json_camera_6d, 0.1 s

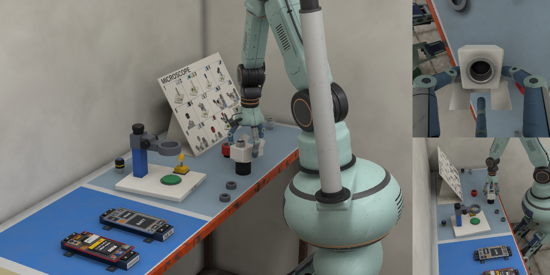R 141 35 2210, 1 93 37, -30 -35 88, 80, tips 0 -48 147, 41 24 147, -41 24 146. Base. Camera 1683, -1 -93 -37
{"arm": {"position": [0.141, 0.035, 2.210], "rotation": [-0.952, 0.120, -0.280, -0.305, -0.352, 0.885], "gripper": 0.080, "thumb": [0.000, -0.048, 0.147], "index": [0.041, 0.024, 0.147], "middle": [-0.041, 0.024, 0.146]}, "base": [0.000, 0.000, 0.000]}

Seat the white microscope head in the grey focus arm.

{"arm": {"position": [0.141, 0.037, 2.211], "rotation": [-0.953, 0.119, -0.278, -0.303, -0.352, 0.886], "gripper": 0.080, "thumb": [0.000, -0.048, 0.147], "index": [0.041, 0.024, 0.147], "middle": [-0.042, 0.024, 0.146]}, "base": [0.000, 0.000, 0.000]}
